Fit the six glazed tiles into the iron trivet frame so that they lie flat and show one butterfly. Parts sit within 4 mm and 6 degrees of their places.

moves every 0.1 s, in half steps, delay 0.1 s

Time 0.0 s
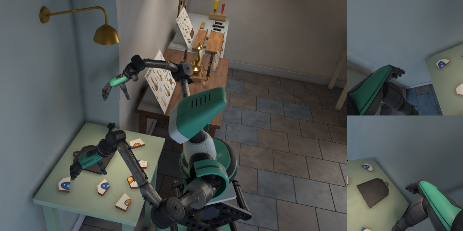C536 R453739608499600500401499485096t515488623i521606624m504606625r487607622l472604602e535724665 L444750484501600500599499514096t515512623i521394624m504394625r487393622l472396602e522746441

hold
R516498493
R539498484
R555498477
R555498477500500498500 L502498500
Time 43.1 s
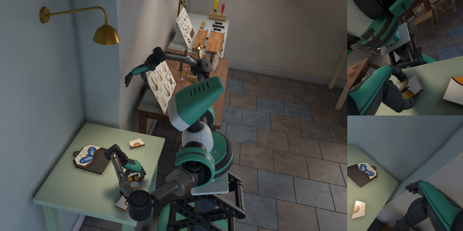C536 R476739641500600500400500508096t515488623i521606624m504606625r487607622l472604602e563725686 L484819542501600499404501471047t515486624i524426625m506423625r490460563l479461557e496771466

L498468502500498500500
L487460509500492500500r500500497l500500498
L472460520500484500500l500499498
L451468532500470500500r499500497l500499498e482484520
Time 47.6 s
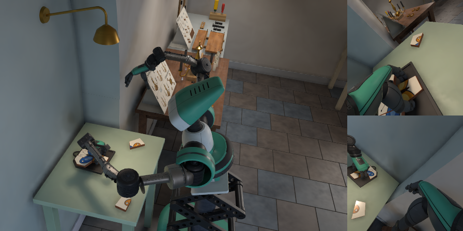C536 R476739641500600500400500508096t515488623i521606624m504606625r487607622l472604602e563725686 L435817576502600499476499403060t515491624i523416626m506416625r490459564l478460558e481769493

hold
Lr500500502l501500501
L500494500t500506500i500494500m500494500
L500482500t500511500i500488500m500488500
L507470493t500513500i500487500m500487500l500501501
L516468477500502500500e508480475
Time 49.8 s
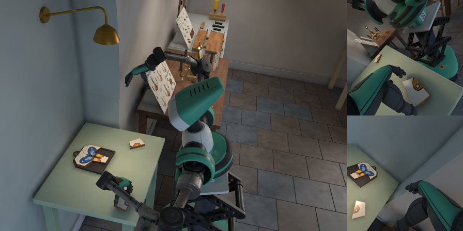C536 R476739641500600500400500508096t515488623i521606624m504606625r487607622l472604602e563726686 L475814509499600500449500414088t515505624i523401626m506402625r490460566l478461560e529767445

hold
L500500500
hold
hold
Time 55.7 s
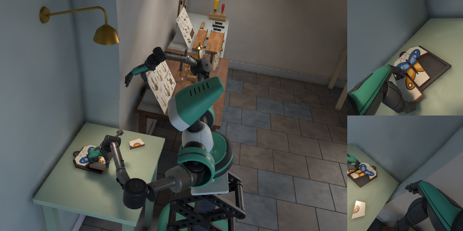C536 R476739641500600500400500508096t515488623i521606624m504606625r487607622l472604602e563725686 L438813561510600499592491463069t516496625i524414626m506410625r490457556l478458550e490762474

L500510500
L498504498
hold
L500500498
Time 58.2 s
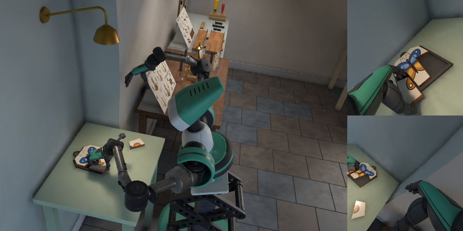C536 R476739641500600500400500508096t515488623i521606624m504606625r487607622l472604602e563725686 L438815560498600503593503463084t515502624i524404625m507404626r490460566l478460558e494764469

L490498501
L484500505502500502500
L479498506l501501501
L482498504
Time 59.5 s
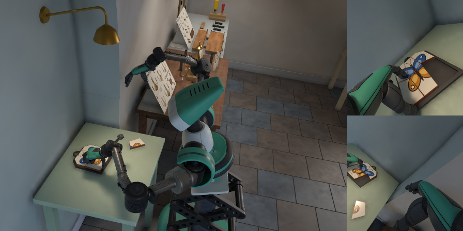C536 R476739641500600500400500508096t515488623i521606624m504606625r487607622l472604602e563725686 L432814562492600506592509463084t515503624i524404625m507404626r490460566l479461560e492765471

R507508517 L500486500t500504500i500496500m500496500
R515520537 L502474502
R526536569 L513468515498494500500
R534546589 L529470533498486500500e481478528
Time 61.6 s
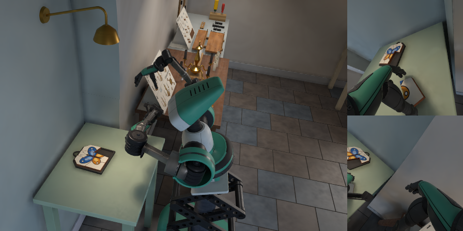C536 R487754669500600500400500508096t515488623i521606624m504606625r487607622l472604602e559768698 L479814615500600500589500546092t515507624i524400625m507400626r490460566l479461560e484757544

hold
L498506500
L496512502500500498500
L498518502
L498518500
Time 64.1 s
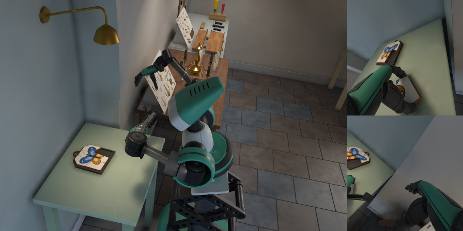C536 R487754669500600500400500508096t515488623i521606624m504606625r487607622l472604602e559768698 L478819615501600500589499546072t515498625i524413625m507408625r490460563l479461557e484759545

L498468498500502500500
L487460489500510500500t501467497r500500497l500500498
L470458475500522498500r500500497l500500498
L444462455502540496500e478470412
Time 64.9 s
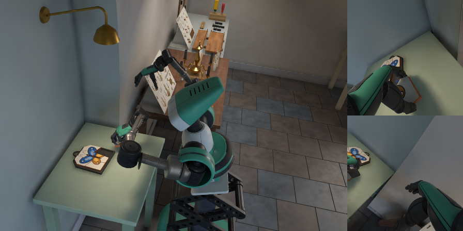C536 R487754669500600500400500508096t515488623i521606624m504606625r487607622l472604602e559768698 L457808599506600500600494497072t515498625i524413625m506408625r490459557l479459552e479753512

L420508434500558496500i498518499r500498499l500499499e512520397
L440512452500542496500
L461510468500528498500
L481502486500514500500
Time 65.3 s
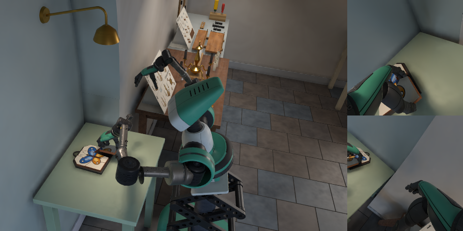C536 R487754669500600500400500508096t515488623i521606624m504606625r487607622l472604602e559768698 L444810588508600498593491465072t515498625i523413625m506408625r490457556l478458551e480757497

hold
hold
L502500500
hold
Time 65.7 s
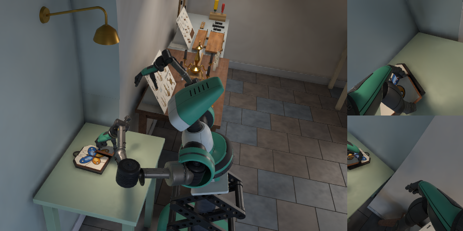C536 R487754669500600500400500508096t515488623i521606624m504606625r487607622l472604602e559768699 L444810588508600498593492463072t515498625i523413625m506408625r490457556l478458551e481757496

hold
hold
L502502498500502498500
L504508496501502494500
L502512496
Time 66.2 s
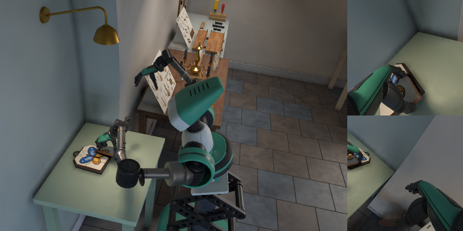C536 R487754669500600500400500508096t515488623i521606624m504606625r487607622l472604602e559768698 L444811588509600498592491462072t515498625i523413625m506408625r490457556l478458551e481758496

L502516498
L500516500
L500516500
L500510500
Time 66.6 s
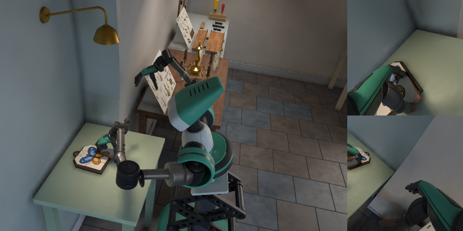C536 R487754669500600500400500508096t515488623i521606624m504606625r487607622l472604602e559768698 L444814587511599498592489462072t515498625i523413625m506408625r490457556l478458551e481759495

L502506502t500467497
hold
hold
hold
L500500500t500483500i500509500m500509500
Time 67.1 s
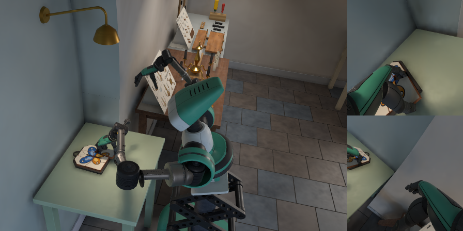C536 R487754669500600500400500508096t515488623i521606624m504606625r487607622l472604602e559768698 L444816588511599498592489462074t514499625i524413626m506408625r490457556l478458551e480760496

Lt501500500i500500501m500501500
Lt500501500i500499500m500499500
Lt500501500i500498500m500498500
Lt500501500i500498499m500498500
Lt500502500i500497500m500497500
Lt500505500i500492500m500496500r500500503l500501503
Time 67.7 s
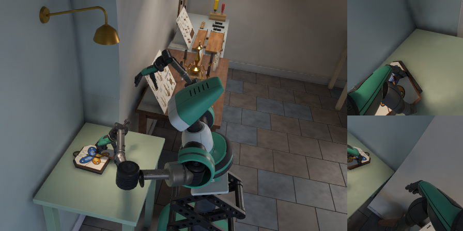C536 R487754669500600500400500508096t515488623i521606624m504606625r487607622l472604602e559768698 L444816588511599498592489462078t514501624i524410625m506406625r490457556l478458551e480760496

Lt500504500r500501504
Lt501501500i500495500r500502507l501502506
Ll500501503
Lr500499503
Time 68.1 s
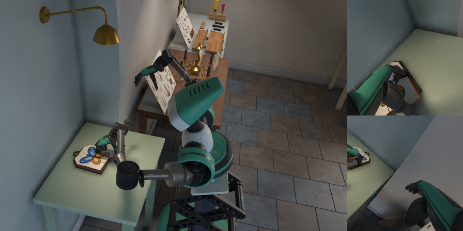C536 R487754669500600500400500508096t515488623i521606624m504606625r487607622l472604602e559768698 L444816588511599498592489462087t515505624i524402626m506403625r490459562l479460555e480760496

Lr500500502l500500502
Lr500500502
Lm500499500
Lr500501501l501500502
L500498500503500506500m500498500r500501501
L502496498506500519500
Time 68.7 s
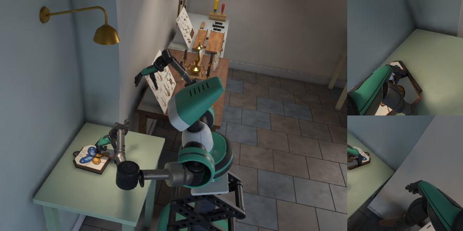C536 R487754669500600500400500508096t515488623i521606624m504606625r487607622l472604602e559768698 L444816588510599498592490462087t515504624i524402626m506403625r490459565l479461559e480760495

L504494496510500525500m500499500
L504494498512500527500m500501500e508498477
L500496500508500521500
L492498503
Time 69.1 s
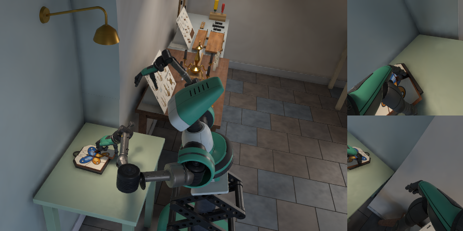C536 R487754669500600500400500508096t515488623i521606624m504606625r487607622l472604602e559768698 L444815587495600504592506462087t515504624i524402626m506401625r490460566l479461559e482760491

L486500505
L482500504
L482498504
L482498504
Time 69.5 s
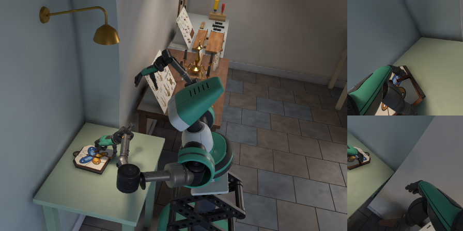C536 R487754669500600500400500508096t515488623i521606624m504606625r487607622l472604602e559768698 L441815588491599505592510462087t515504624i524402626m506402625r490460566l479461559e481761492

L486500503
L492500503
L496500502
hold
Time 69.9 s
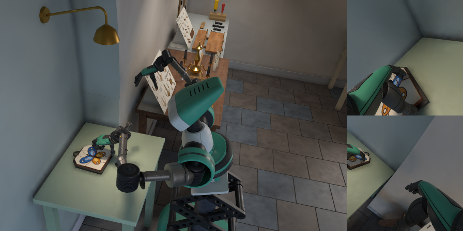C536 R487754669500600500400500508096t515488623i521606624m504606625r487607622l472604602e559768698 L438815589491599506592510462087t515504624i524402626m506402625r490460566l479461559e481761493

hold
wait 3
L500486500
L500472498
L499452490500500498500
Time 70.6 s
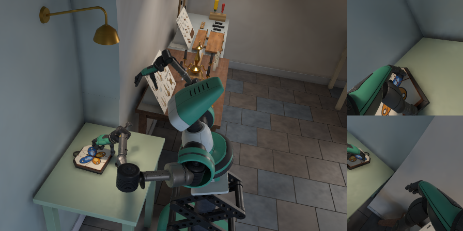C536 R487754669500600500400500508096t515488623i521606624m504606625r487607622l472604602e559768698 L438814589491599506592510462087t515505624i524402626m506402625r490460566l479461559e481761493

L498438480498500496500e509468487
L497420466497500494500e516456475
L496408455495500493500
L497408449495500491500
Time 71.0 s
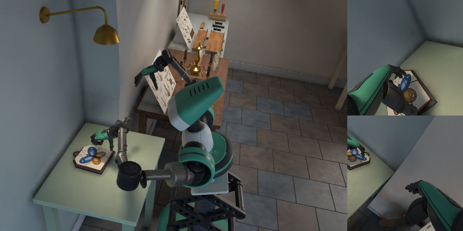C536 R487754669500600500400500508096t515488623i521606624m504606625r487607622l472604602e559768698 L437799584494600504592507462087t515504624i524402626m506402625r490460566l479461559e484753488

L496416451495500491500
L497436464495500493500
L498458476496500496500
L501480490
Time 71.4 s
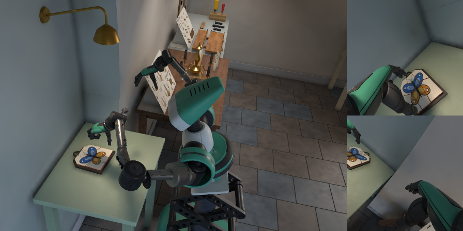C536 R487754669500600500400500508096t515488623i521606624m504606625r487607622l472604602e559768698 L437785576499600501593502462087t515504624i524402626m506402625r490460566l479461559e486749485

hold
L500500500
hold
hold
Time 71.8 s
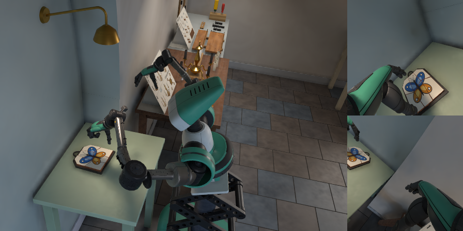C536 R487754669500600500400500508096t515488623i521606624m504606625r487607622l472604602e559768698 L437783574500600500593501462087t515504624i524402626m506402625r490460566l479461559e487748485

hold
hold
hold
hold
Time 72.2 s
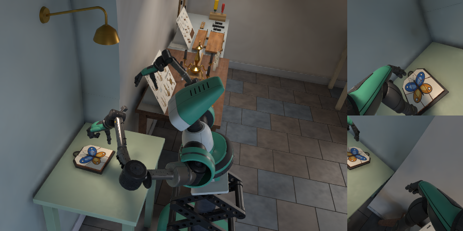C536 R487754669500600500400500508096t515488623i521606624m504606625r487607622l472604602e559768698 L437783574500600500593501462087t515504624i524402626m506402625r490460566l479461559e487748485

hold
hold
hold
hold
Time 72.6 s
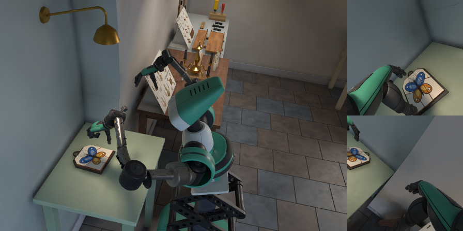C536 R487754669500600500400500508096t515488623i521606624m504606625r487607622l472604602e559768698 L437783574500600500593501462087t515504624i524402626m506402625r490460566l479461559e487748485

done
